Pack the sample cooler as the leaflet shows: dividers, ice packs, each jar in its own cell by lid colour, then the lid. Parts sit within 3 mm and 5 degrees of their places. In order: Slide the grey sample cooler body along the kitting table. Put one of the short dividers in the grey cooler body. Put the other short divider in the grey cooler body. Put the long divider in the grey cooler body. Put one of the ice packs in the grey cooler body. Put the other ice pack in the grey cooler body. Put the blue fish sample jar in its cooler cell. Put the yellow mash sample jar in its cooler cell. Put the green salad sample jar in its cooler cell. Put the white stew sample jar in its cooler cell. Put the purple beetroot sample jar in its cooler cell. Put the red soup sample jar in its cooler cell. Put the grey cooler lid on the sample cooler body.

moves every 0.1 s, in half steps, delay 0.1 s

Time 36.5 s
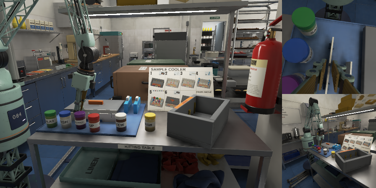C517 R409596493471596504512500599017e403401493

R500498500
R500500500499500498483
hold
hold
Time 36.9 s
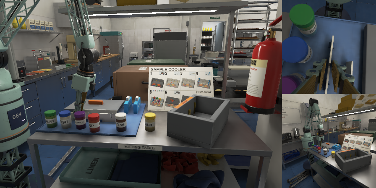C517 R409597493472596503512500599017e403401493

hold
hold
hold
hold
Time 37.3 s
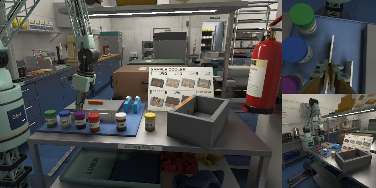C517 R409597493472596503512500599003e403401493

hold
R504470499500498500500
R512440499500494500500
R526422497500488500500
R545428497501484502500
